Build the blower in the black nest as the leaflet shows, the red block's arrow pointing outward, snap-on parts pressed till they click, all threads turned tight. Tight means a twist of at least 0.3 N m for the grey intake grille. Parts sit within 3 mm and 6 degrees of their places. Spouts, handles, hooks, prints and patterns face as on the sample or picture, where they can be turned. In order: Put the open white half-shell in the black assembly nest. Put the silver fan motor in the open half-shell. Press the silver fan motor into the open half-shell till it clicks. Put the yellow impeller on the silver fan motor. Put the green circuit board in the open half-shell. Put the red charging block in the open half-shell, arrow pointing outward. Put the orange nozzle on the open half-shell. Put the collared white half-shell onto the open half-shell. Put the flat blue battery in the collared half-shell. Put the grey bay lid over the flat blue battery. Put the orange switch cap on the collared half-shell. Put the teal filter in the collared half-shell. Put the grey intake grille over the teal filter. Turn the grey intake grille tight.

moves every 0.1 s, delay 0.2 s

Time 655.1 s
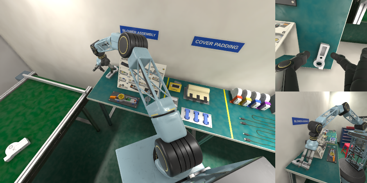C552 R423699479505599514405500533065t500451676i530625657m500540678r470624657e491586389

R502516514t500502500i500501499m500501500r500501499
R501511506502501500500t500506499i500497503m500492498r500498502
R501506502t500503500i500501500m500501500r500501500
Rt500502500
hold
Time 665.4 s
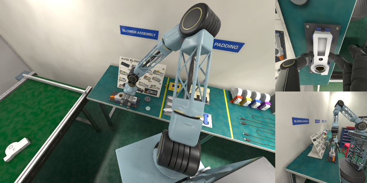C552 R479711404479598502473496404042t500467675i530595676m500532677r470595676e559551378

R500514500
R500516500
R500517500
Ri500499500m500463488
hold
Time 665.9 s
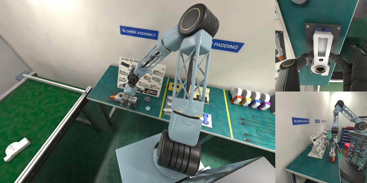C552 R478712404479598502473496404042t500468674i530595676m500533676r470595676e558552379

R500511499
R500507499
R500503499
R500500499
R500500499
hold
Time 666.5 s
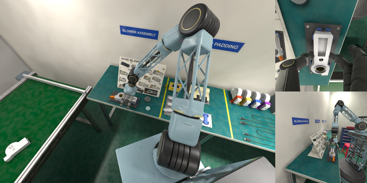C552 R479711404479598501473496404042t500467674i530594676m500532677r470595676e560551378

hold
R500500500
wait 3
Rt500515496m500478493
Rt500503499m500496499
Rt500499500m500500501
Rm500501500
Rt500499500
hold
Rt500496500m500503500
Rt500496500
Rm500503500
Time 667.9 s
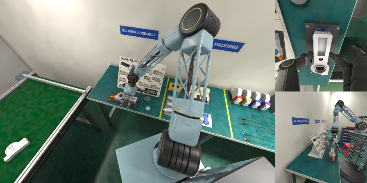C552 R479711403479598501473496404047t500464675i530594676m500534678r470595676e560551378

Ri500513494m500503500r500512494
R500499500i500520489r500519490
R500496500t500499501i500520488r500519489
R500491500i500516489r500513491
R501484500t500499501i500512491
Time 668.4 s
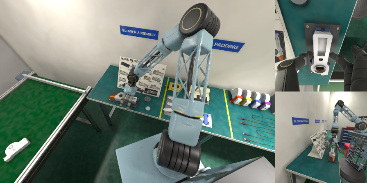C552 R479710403479598501473496404055t500460675i530612667m500538678r470612667e560551377

R501481500r500505496
R500483500i500504497r500505496
R499490500r500505496
R500496500i500501499r500505495
R500499500i500502498r500504496
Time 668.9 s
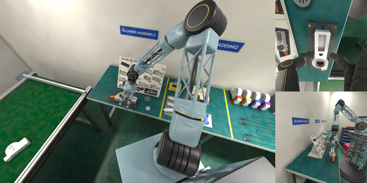C552 R479703404480598502473496404056t500459676i530623658m500539678r470620661e563547374

Rr500504496
Rr500503497
Rt500498501m500502501
Rt500488504i500503497m500512504
Rt500470505m500530504r500503497
Rt500459501m500542500r500503497
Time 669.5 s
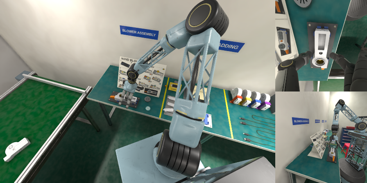C552 R479703404480598501473496404059t500458676i530623659m500540678r470619662e564547374

Rt500459496m500536497r500506494
Rt500474495m500524496
hold
Rt500494498
Rt500497499
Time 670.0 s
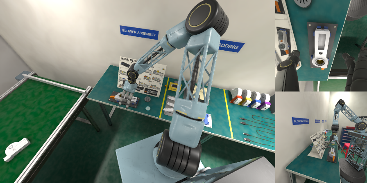C552 R479703404480598501473496404152t500411677i530622659m500588679r470618662e564547374

R501499500500501500500t500501499i500502498m500497500
R502497500500502500500t500506500m500493500
R504494500499504500500t500509500m500491500
R509490501498507501500t500510499m500490499
R516489502497510503500t500510499m500490499
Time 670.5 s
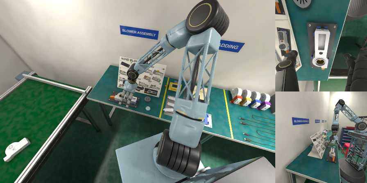C552 R479702404480598502471496404150t500412676i530622660m500585679r470619662e564546372

R523490503497513504500t500508499m500490499
R529492504496515505500t500507500m500490500
R531493505496515505500t500506500m500490500
R534495504496514505500t500507500m500489500
R535496503497514505500t500507500m500489500
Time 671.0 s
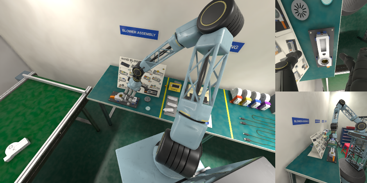C552 R491697406474596501450487414118t500426676i530621660m500567678r470619662e578544366

R535496503497514504500t500508499m500489500
R536496503498513503500t500508500m500489501
R538496503498512502500t500509500m500489499
R540495503498512502500t500509500m500488494
R542494503499512502500t500509500m500488488
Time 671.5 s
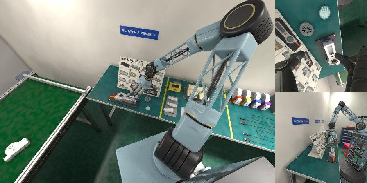C552 R507695407468595503434480428093t500436676i530621660m500552678r470619662e594544356

R546493503499512502500t500509500m500489485
R550492504499511502500t500509500m500490488
R555491505499510502500t500509496m500491493
R557491507499509502500t500510491m500492498
R557490509499507502500t500511487m500497500
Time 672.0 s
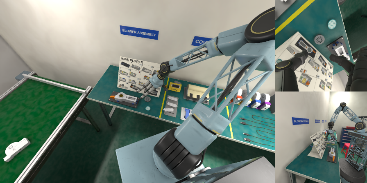C552 R530691410466594508421476443062t500448676i530621660m500533661r470619662e610544341

R556489513498505502500t500511485m500496500
R556489517498503501500t500510490m500498500
R554490521498502500500t500509495
R552491525498501499500t500507499
R549493529497501498500t500495504m500497499
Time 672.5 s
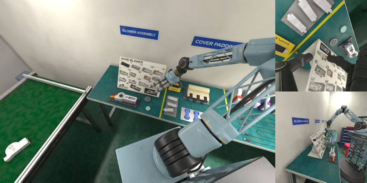C552 R562685418464593509417472452036t500467658i530621660m500526660r470619662e627552327

R547495533496502496500t500499502i500504496m500499500
R545499537496504494500t500503499
R543504539495506493500m500501500
R540510540495510492500i500503497
R536519540495517491500
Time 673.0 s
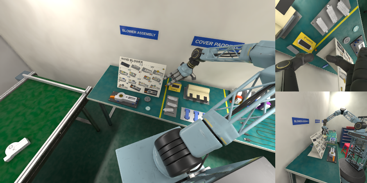C552 R584683433469595505414474457033t500469659i530621660m500525660r470619662e629559334

R529527537496524489500t500501500
R522534531497529489500i500503497
R516538525498532489500
R510540519500533490500
R501536516502530492500i500503497
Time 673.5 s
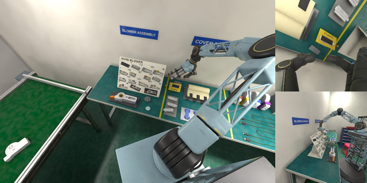C552 R601698452486599505401486499031t500471658i530620661m500526660r470619662e619564353

R487526514503522495500
R472515515502514497500i500503497
R457507518i500503497
R447503521501501499500i500506494
R444501523502497500500
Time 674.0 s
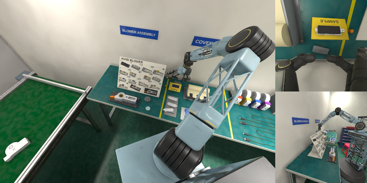C552 R595710459496600509406493533031t500471658i530618663m500526660r470619662e604565366

R446500524502495500500
R450498524502494500500
R454497522502493500500
R459495520502493499500
R462493518502493498500
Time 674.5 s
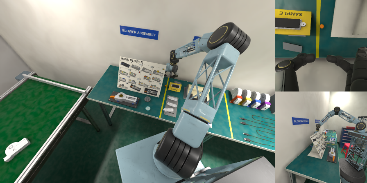C552 R566710471496599511403493525031t500471658i530619662m500526660r470619662e591567376

R464492517502494498500
R466492515502495499500
R467494513501497499500
R467495513
R466497512500502499500
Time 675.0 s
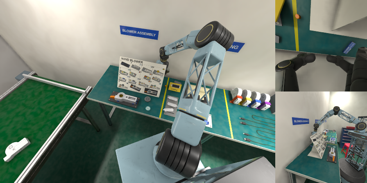C552 R550707479497599513401495516031t500471658i530619662m500526660r470619662e580568382

R467500510500504499500
R468503508500505500500
R469505506499506501500
R471506504499508502500
R473507503499509502500
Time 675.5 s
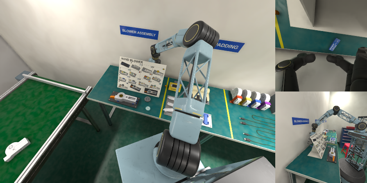C552 R531707484499599513403496522031t500471658i530619662m500526660r470619662e568570388

R476507501499509502500
R482505500499507502500
R488504499499505502500
R493502499499503501500
hold
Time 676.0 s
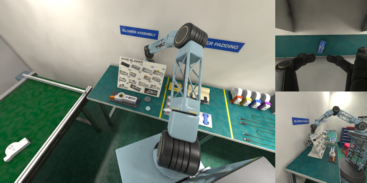C552 R521710485497599511407493535031t500471658i530619662m500526660r470619662e561573391

hold
hold
R501505499
R501512499501501501500
R501518499
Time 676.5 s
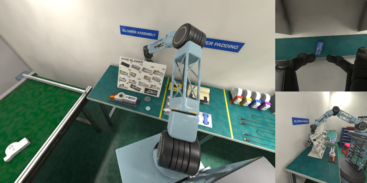C552 R520710484497599510407493537031t500471658i530619662m500526660r470619662e560574391

R501520500
R501519500500501500500
R501517499
R501513499
R500509500
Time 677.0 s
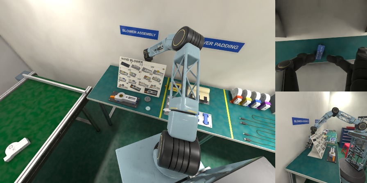C552 R520720484496599511408492538031t500471658i530619662m500526660r470619662e560579394

R500505500
R500502500
hold
hold
Rt500502500m500499500
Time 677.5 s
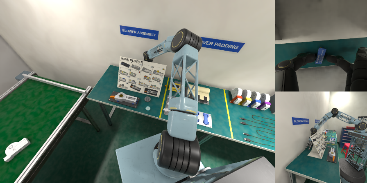C552 R520723484496599511408492538031t500471658i530619662m500526660r470619662e560580394

Rt500505500m500495500
hold
Rt500504500m500495500
Rt500503500m500495500
Rt500503500m500495500
Rt500503500m500495500
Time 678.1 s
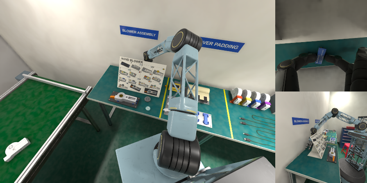C552 R520723484496599511408492538020t500476658i530619662m500520660r470619662e560580394

Rt500500499m500500501
Rt500501498i500505496m500496498r500505496
Rt500505497i500501499m500491495r500501499
Rt500507497i500497503m500488494r500496503
Ri500493506r500493506
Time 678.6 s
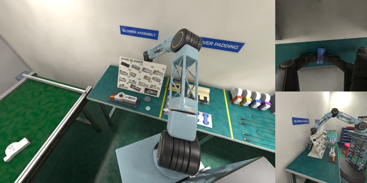C552 R520723484496599511408492538015t500478657i530620661m500516660r470620661e560580394

Rt500508497i500493505r500494505
Ri500493505r500496503
Rt500508496r500496503
Rm500488494
R500498500
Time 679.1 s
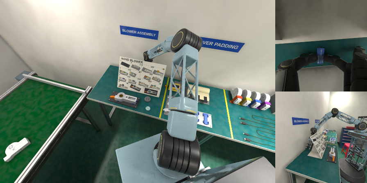C552 R520723484496599511408492538015t500478658i530607671m500516660r470610669e560580394

R500495500i500501499r500499501
R500488501500499500500
R500481501501498499500
R504474502501495498500
R509472501501493497500
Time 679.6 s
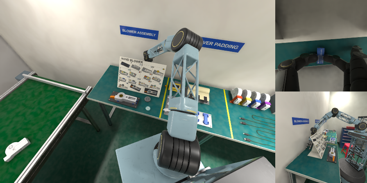C552 R520718484497599511407493537015t500478658i530603673m500516660r470607671e560578393

R519477500501492496500
R527483498501492497500
R533488495500493498500
R537490493500493498500
R539493491500494499500
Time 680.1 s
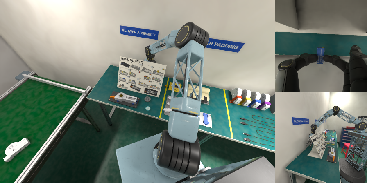C552 R529708484500599513403496525015t500478658i530603674m500516660r470607671e566570388

R541496489501496500500
R545502486501499501500
R547506483500502502500
R549511480499505503500
R551513478499508503500
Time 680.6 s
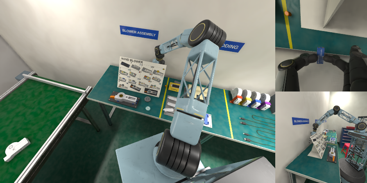C552 R550707479499599514402496519015t500478658i530602674m500516660r470607671e580566381

R552513477499509503500
R553511478498509502500
R555509479498507501500
R555506480498506501500
R555503480
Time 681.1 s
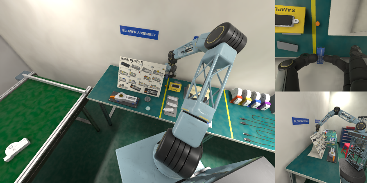C552 R576713469496599512406493532015t500478658i530602674m500516660r470607671e597567373

R555501481499502500500
R550497483500499501500
R540492485501496504500
R522483486504492509500
R506475487507489512500
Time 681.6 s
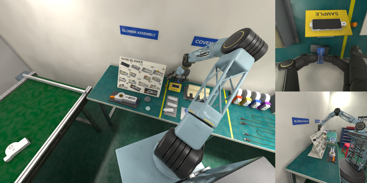C552 R605712459493599512406490534015t500478658i530602674m500516660r470606671e613569362

R495471486509487514500
R487473481511486513500
R483477476513485511500
R477481469515483508500
R472487460517481504500
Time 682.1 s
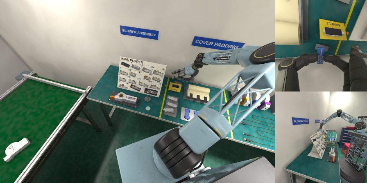C552 R603701452472593522406469512015t500478658i530602674m500516660r470606671e633570338

R467495454517481499500
R463500451516481495500
R460503454513482493500
R459505457509483491500
R456506461505484490500
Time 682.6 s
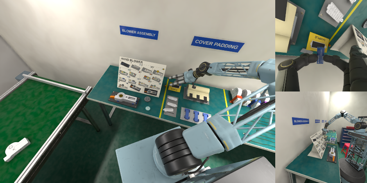C552 R588696431463586536408471473015t500478658i530602674m500516660r470606671e641565317

R452506465502484490500
R450505469498485490500
R448504473495485490500e452467535
R444502479494485490500e458478535
R443501484493485491500
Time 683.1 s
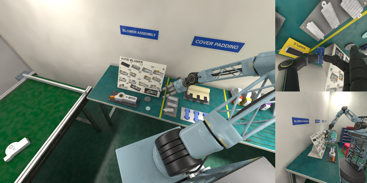C552 R565699412468589532416489447015t500478658i530602674m500516660r470606671e620546328

R443499490493486492500
R442498495493486493500
R444497497494486494500
R449497499494486496500
R453498501495488497500
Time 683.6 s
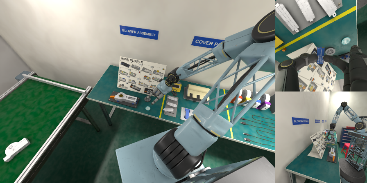C552 R534699404477596513433494426015t500478658i530602674m500516660r470606671e601540345

R457500502497489497500
R460502501498490497500m500489495
R462503500498490498500
R464505499498491498500
R465506498498492497500
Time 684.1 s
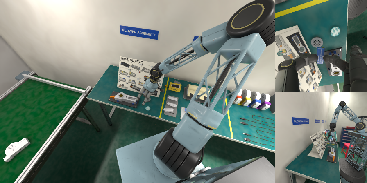C552 R514699404481598504447493415015t500478658i530602674m500516660r470606671e590545359

R466507497498492497500e477511524
R467508497499492497500e478512523
R470510497499492498500e477512521
R470510496499492498500e476511520
R473509495499493498500e478511518
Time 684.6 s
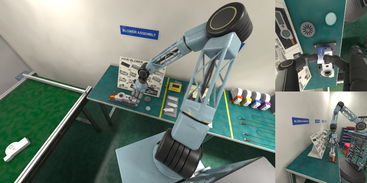C552 R497703403485599499460493409015t500478658i530602674m500516661r470606671e578550371

R479508497499494498500
R485507498499495498500
R490505498500496499500
R494502499
R498500500500499500500
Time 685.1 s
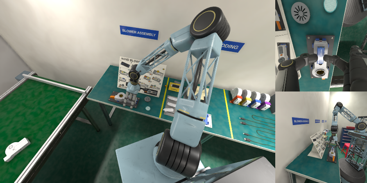C552 R486708400489599495471492405015t500478658i530602674m500516661r470606671e569555378

hold
R500500500
hold
R501500500499500499500
R501500500496500497500
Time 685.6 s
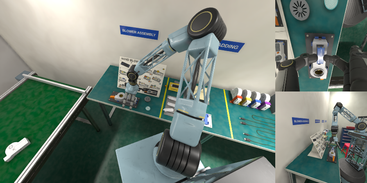C552 R485708400490599495472492404015t500478658i530602674m500516661r470606671e569555378

R501501500493500496500
R500501500491500496500
R500501500493500497500
R500502500
R500504499499500499500
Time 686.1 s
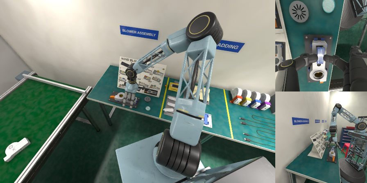C552 R486708400495599484471483406015t500478658i530602674m500516661r470606671e569561382

R500504500
R499503501
R499502502501500500500
R498502503502500501500
R498502503
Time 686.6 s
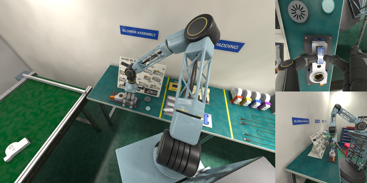C552 R485710401496599484471484406015t500478658i530602674m500516661r470606671e568562383

R499502502503501502500
R500503500506500503500
R501503498508500504500
R501504497508500505500
R501503498506500505500
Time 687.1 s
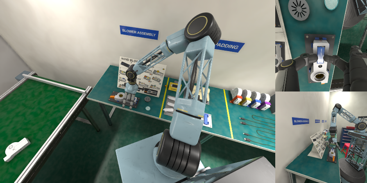C552 R485711401491599493472491405014t500479658i530602674m500517661r470606671e568559381

R501502498
hold
R500502499500500500500
hold
hold
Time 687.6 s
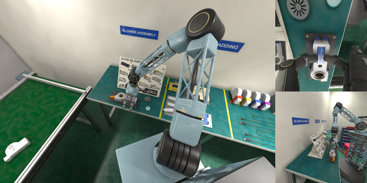C552 R485711401487599497472494404014t500479657i530602674m500517661r470606671e568556379

R500500500
hold
Rm500488493
hold
R500500500
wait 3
Rt500505498i500504498m500491495r500501499
Rt500501500i500501499m500497499r500501500
Rt500499500i500499500m500501500r500501500
Ri500499501
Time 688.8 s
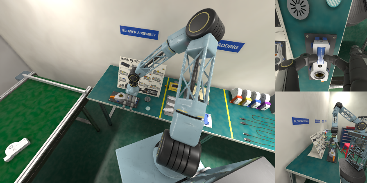C552 R485711401487599497472494404015t500479658i530604673m500517661r470605672e568556379

Rt500498500i500496502m500502500
Rt500498500m500502500
Rt500495500i500503498m500505500r500504498
Rt500495500i500504498
Rt500495500
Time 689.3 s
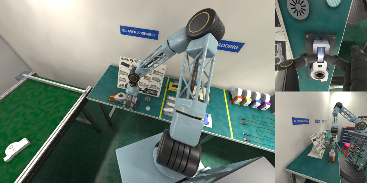C552 R485711401487599497472494404018t500477657i530599675m500518661r470606672e568556379

hold
R500499500i500502499r500500501
R500497500t500500501r500499501
R500493499t500501501i500506496m500501500r500503498
R500486499t500503500i500509493m500500499r500507494
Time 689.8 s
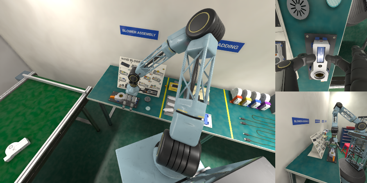C552 R485711401487599497472494404027t500472657i530606672m500522661r470610669e568556379

R500481499t500503500i500514489r500506495
R501482500r500512490
R501488500i500510492r500513490
Rr500511491
Rr500506495
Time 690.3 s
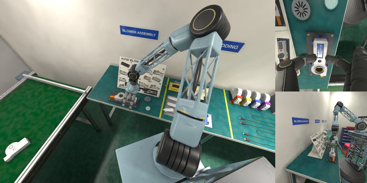C552 R485704401487599497472494404024t500475658i530614666m500522660r470613667e570551375

R500500500r500505496
hold
Rt500500501m500501501
Rt500491509m500509508r500503497
Rt500470520i500509493m500531519
